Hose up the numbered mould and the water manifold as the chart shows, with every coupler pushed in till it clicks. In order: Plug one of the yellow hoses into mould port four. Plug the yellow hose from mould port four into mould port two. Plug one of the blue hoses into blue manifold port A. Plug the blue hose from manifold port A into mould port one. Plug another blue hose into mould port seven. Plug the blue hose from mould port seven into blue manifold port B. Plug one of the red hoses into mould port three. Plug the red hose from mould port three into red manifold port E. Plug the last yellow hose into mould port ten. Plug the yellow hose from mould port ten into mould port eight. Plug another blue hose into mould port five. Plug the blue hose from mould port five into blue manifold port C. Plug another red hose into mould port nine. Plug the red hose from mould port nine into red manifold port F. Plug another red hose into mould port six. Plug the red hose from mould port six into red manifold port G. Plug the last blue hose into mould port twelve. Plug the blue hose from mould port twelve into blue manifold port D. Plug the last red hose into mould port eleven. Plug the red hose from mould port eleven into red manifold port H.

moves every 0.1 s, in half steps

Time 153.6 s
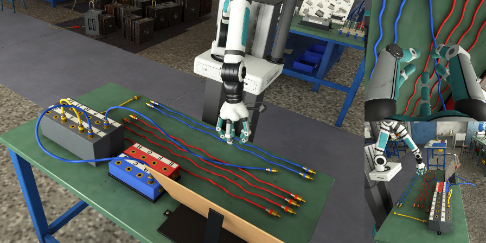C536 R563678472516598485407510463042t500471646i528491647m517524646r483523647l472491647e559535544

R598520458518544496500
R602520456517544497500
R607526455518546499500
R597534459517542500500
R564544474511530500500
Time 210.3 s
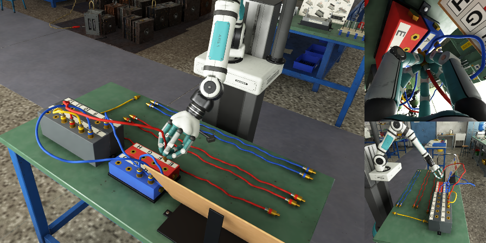C536 R498671442447577465436436457013t500481642i514494646m509509645r492509645l486494647e549544530

Rr509490492
R500498503499500501500
R499500504
hold
hold
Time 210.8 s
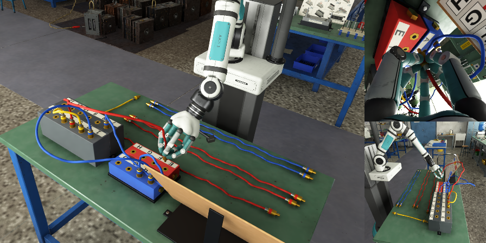C536 R498671442446576465437435457013t500481642i514494646m509509645r491509645l486494647e549544530

hold
hold
hold
hold
hold
hold
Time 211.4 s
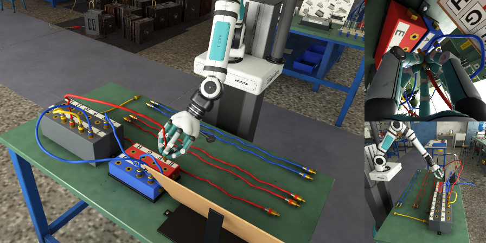C536 R498671442446576465437435457013t500481642i514494646m509509645r491509645l486494647e549544530

R500512503
R501522501
R501528501500500497500
R501526501
R500522503
